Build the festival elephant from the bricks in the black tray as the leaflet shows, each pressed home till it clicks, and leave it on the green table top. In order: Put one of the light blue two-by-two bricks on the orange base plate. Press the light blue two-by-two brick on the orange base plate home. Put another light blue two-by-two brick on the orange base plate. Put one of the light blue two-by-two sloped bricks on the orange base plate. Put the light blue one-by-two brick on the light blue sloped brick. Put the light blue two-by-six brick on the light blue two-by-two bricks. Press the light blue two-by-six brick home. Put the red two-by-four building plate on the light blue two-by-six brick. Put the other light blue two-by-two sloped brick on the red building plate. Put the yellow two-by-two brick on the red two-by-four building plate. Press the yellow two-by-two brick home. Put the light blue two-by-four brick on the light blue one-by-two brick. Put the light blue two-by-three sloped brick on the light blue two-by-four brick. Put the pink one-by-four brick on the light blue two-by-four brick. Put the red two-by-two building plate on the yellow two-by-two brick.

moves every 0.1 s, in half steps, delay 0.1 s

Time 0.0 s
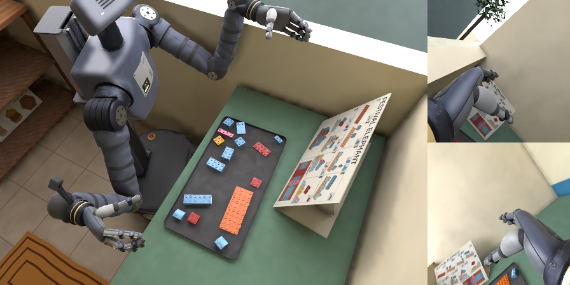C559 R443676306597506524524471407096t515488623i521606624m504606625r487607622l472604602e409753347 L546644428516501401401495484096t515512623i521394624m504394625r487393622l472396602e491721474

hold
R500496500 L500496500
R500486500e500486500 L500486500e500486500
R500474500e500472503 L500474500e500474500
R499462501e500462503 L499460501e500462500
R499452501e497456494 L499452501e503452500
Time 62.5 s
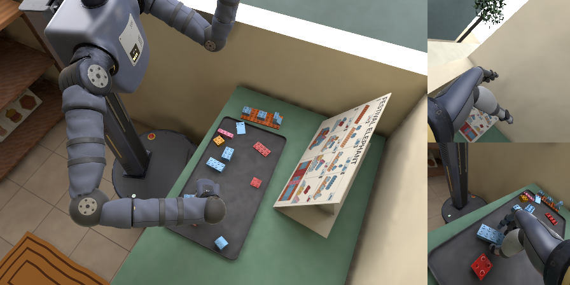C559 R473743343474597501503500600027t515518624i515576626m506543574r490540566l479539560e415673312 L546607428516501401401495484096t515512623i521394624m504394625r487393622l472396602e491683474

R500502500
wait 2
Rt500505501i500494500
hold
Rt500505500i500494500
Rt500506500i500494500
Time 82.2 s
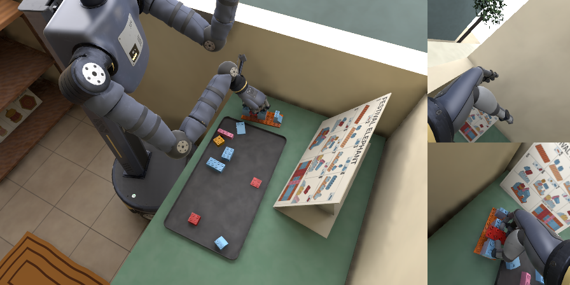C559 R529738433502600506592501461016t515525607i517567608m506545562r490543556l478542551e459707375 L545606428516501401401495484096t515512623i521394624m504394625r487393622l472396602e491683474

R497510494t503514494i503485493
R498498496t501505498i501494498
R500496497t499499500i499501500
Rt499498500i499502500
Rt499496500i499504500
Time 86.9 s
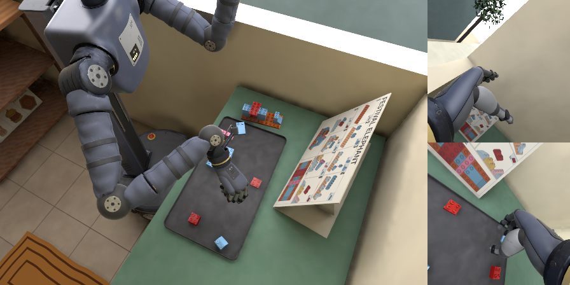C559 R501727333478594475577501436027t515518625i515575625m506544575r490540566l478539560e423685318 L546607428516501401401495484096t515512623i521394624m504394625r487393622l472396602e491683474

R475520403479520516500
R478522412482516516500
R480526422486512515500
R486526444492508509500
R490524466
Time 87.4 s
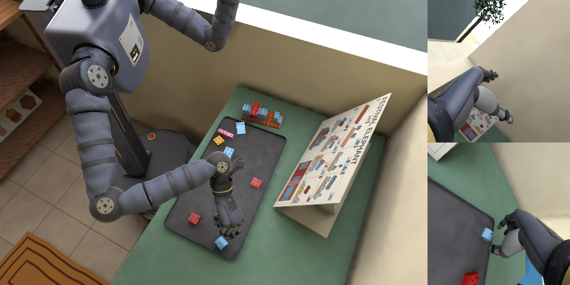C559 R494733309461585466566501425027t515518625i515575625m506544575r490540566l478539560e421682317 L546607428516501401401495484096t515512623i521394624m504394625r487393622l472396602e491683474

R495516485
hold
hold
hold
hold
R500512500497500500500
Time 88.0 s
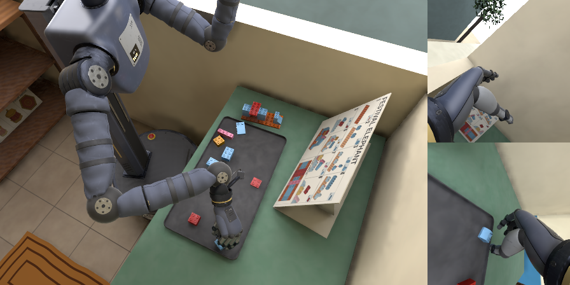C559 R493735306460585466566500425027t515518625i515575625m506544575r490540566l478539560e420682317 L546607428516501401401495484096t515512623i521394624m504394625r487393622l472396602e491683474

R500524500
R500532500
R500530500
R499524501
R500516500
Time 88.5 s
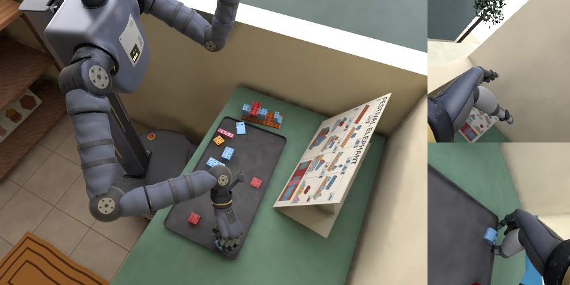C559 R493742306460584465566500424027t515518625i515575625m506544574r490540566l478539560e420685318 L546607428516501401401495484096t515512623i521394624m504394625r487393622l472396602e491683474

R500508500
hold
hold
hold
R500500500t500506500i500495500
hold
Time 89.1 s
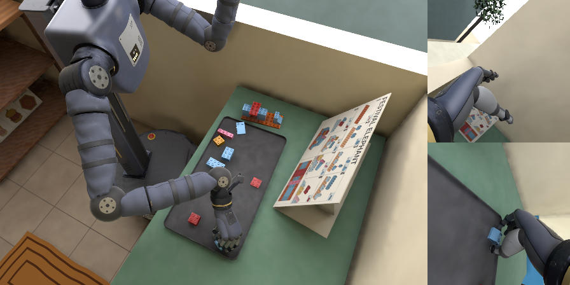C559 R493744306460584464566499425025t515519625i515574625m506544574r490540566l478539560e420686318 L546607428516501401401495484096t515512623i521394624m504394625r487393622l472396602e491683474

Rt500506500i500495500
Rt500505500i500495500
Rt500505500i500495500
Rt500505500i500495500
Rt501511497i501489497m500500499r500500499l501500499
Rt502523492i503477492m500500497r500500497l501500497
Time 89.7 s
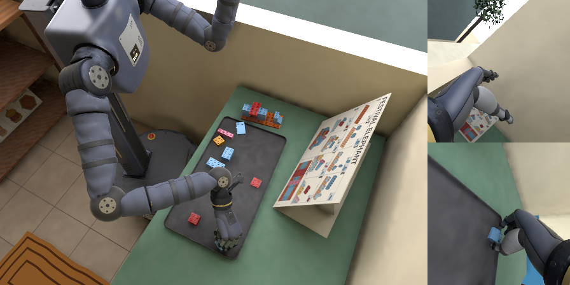C559 R493744306460584464566499425016t515525625i515569626m507544574r490540566l478539560e420686318 L546607428516501401401495484096t515512623i521394624m504394625r487393622l472396602e491683474

Rt503532487i505468486
Ri505470488m500500497r500500497
R500492500t503532488i505469487m500500497r500500497l501500498
R500480500m500500497l501500498
R503464514500496500500m500500497r500500497l500500498
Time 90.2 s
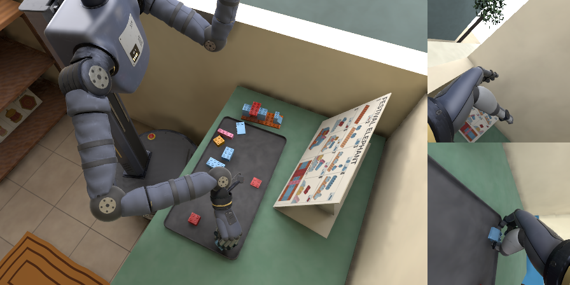C559 R493742306460584465566499425013t514527624i516567625m507544570r490540562l479540556e420685318 L546607428516501401401495484096t515512623i521394624m504394625r487393622l472396602e491683474

R509452541500488500500m500500497r500500497l500500498
R511450565500478500500
R513460580500468500500t505532487m500500497r500501497l500501498e507492498
R515472584500462500500e508496500
R514480583500462500500m500500497l500501498e509502502
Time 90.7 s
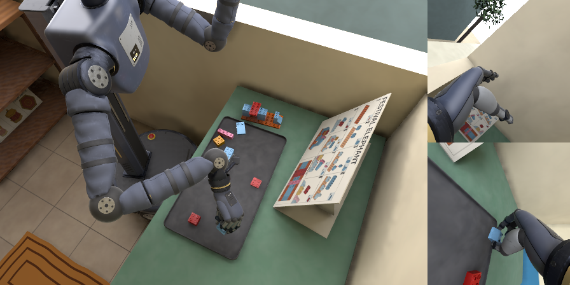C559 R496731320468585457579499438013t515527624i515567625m507544566r490540558l479540553e422683317 L546607428516501401401495484096t515512623i521394624m504394625r487393622l472396602e491683474

R514486583501462501500
R515488581501460501500m500501498r499501499l500501499
R515490581500460500500
R513490580500462500500
R513490580501462501500t503532487r500502499
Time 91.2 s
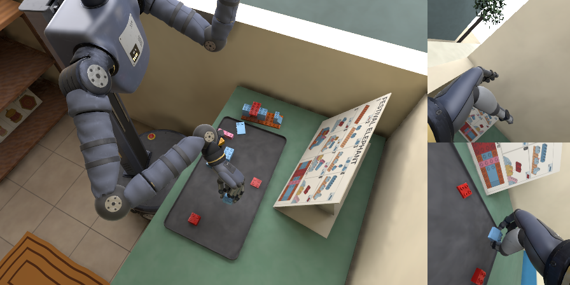C559 R501728342485584448596499470014t516527624i515567625m507545563r490542556l478542551e425686320 L546607428516501401401495484096t515512623i521394624m504394625r487393622l472396602e491683474

R513492580503460500500
R513494580501460499500
R513494580500460500500e523508513
R515494579500462500500e526506513
R513494580500462500500
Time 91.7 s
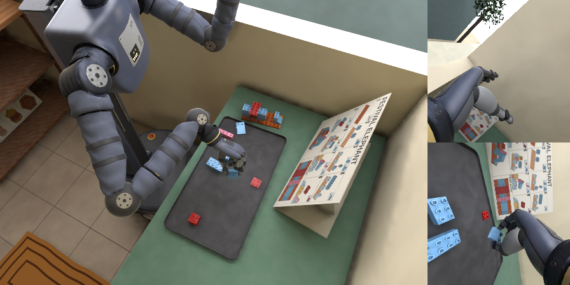C559 R505726363504584446600500507014t516527624i515567625m507545563r490543556l478542551e431689324 L546607428516501401401495484096t515512623i521394624m504394625r487393622l472396602e491683474

R513496580500460500500
R513496580501460501500
R513498577503460500500
R513498577501460499500
R513498577500462500500
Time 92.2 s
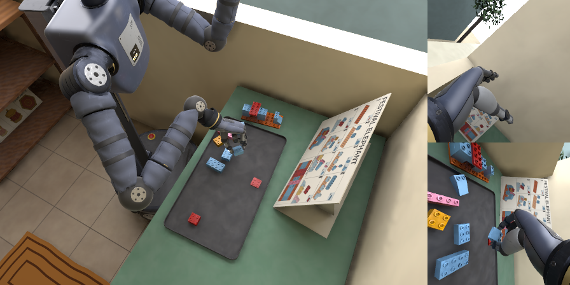C559 R509725385523585452591500542014t516527624i515567625m507545563r490543556l478542551e437692329 L546607428516501401401495484096t515512623i521394624m504394625r487393622l472396602e491683474

R515498579500462500500
R515500579500460500500t502531488e533500520
R515502579501460501500e535496518
R515502576503462500500
R515502576503462500500
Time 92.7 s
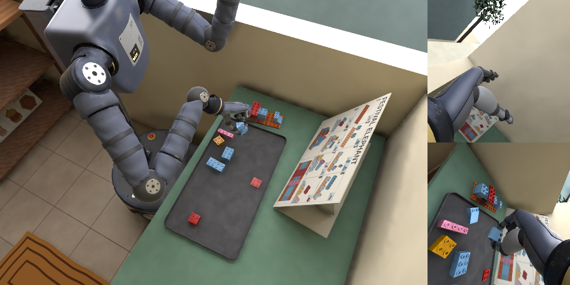C559 R514725406538585463570500571014t515527624i515567625m507545563r490543556l478542551e447693335 L546607428516501401401495484096t515512623i521394624m504394625r487393622l472396602e491683474

R515504579500460500500
R515506579500460500500
R516508580501462499500
R518512581503468500500
R514518570501476501500
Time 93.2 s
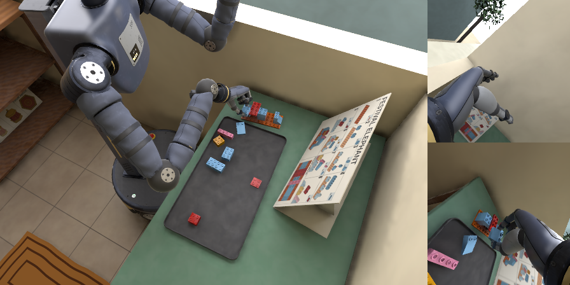C559 R518726428549584478541500591014t515527624i515567625m507545563r490543556l478542551e456693345 L546607428516501401401495484096t515512623i521394624m504394625r487393622l472396602e491683474

R508524545500488500500
R502522521
hold
hold
R501500499
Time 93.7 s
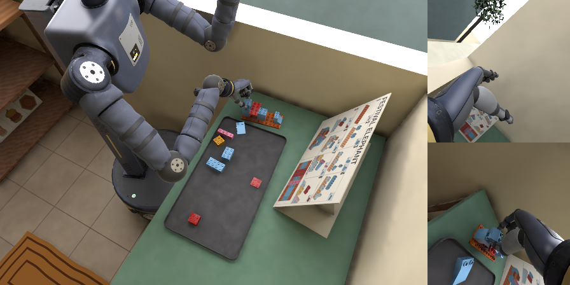C559 R520731437550585482534500594014t515527624i515567625m507545563r490543556l478542551e459695349 L546607428516501401401495484096t515512623i521394624m504394625r487393622l472396602e491683474

hold
R501500499
R503502494
R504506493
R503508494
